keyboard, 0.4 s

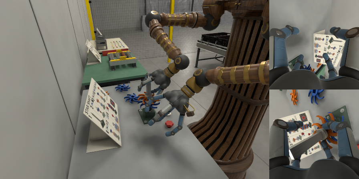R 54 464 833, -65 72 25, 25 51 -82, 96, tips 0 -63 179, 52 0 179, 0 53 179, -62 0 179. L 81 470 550, -70 70 -11, -39 -50 -78, 142, tips 0 82 178, 79 0 179, 0 -80 179, -67 0 179. Base. Camera 669, -3 48 88, 100 6 0

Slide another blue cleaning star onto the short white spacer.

R> d21 r56 s5 q1 l1 x1 L> x1
